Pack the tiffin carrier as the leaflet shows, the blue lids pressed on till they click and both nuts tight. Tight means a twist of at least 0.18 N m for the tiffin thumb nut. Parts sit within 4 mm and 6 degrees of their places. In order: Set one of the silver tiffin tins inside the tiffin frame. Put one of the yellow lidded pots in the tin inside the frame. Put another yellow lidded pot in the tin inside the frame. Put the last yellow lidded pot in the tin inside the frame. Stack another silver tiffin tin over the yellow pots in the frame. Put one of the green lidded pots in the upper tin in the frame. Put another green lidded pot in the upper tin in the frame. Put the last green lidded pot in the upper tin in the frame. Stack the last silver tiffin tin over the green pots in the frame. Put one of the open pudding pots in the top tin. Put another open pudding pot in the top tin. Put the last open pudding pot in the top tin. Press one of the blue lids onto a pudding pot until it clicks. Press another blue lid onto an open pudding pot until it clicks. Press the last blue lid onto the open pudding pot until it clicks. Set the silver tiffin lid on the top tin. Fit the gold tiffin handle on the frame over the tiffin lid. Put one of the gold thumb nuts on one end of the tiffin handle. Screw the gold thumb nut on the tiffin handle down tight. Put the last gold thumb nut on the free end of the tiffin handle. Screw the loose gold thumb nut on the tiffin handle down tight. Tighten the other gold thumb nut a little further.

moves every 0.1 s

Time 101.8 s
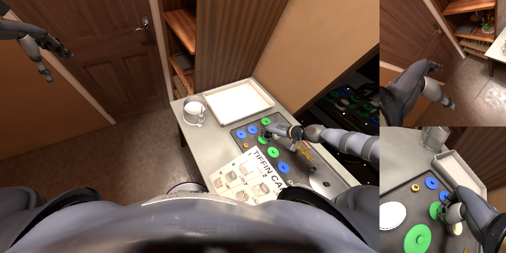C560 R601657325500600501440499580003t515533625i516557626m506543573r490540565l479539559e636555252 L398560340500600500501500400096t515512623i521394624m504394625r487393622l472396602e362554257

Ri502489496m500500497l501500497
Ri502488495m500500497r500500497l501500497
R500501500t501512496i502487495m500500497r500500497
Rm500500497r500500497l500500498
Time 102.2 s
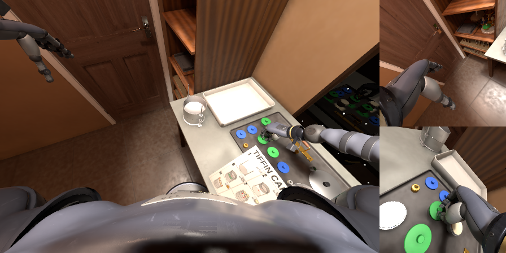C560 R601657325500600501440499580002t515534624i516557626m506544570r490540562l479539556e636555252 L397560340500600500501500400096t515512623i521394624m504394625r487393622l472396602e362554257

R500499500m500500497r500500497l500500498
R500489500
R499477502i502488496m500500497r500501497l500501498
R495468511
